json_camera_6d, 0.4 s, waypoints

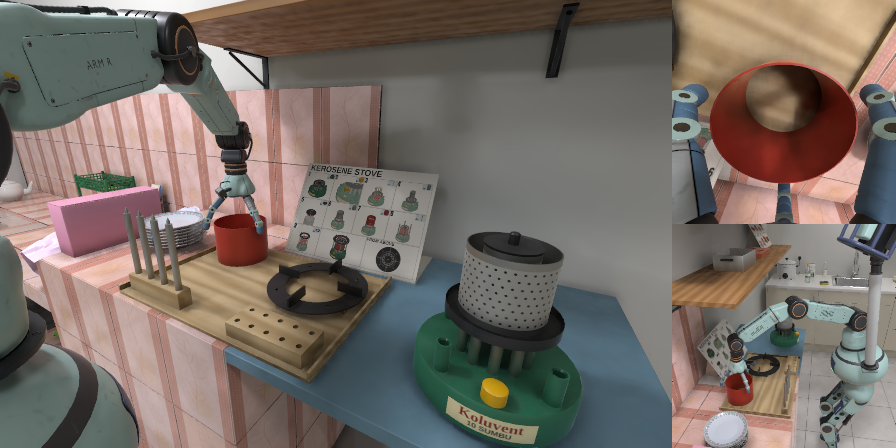R -278 1 924, -1 95 32, -76 -22 61, 142, tips 0 -93 140, 80 46 140, -80 47 140. Base. Camera 406, 1 -95 -32
{"arm": {"position": [-0.278, 0.001, 0.924], "rotation": [-0.652, 0.235, -0.721, -0.758, -0.218, 0.615], "gripper": 0.142, "thumb": [0.000, -0.093, 0.140], "index": [0.080, 0.046, 0.140], "middle": [-0.080, 0.047, 0.140]}, "base": [0.000, 0.000, 0.000]}

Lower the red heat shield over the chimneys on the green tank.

{"arm": {"position": [-0.278, 0.006, 0.926], "rotation": [-0.644, 0.239, -0.727, -0.765, -0.214, 0.607], "gripper": 0.142, "thumb": [0.000, -0.093, 0.141], "index": [0.080, 0.046, 0.140], "middle": [-0.081, 0.047, 0.140]}, "base": [0.000, 0.000, 0.000]}
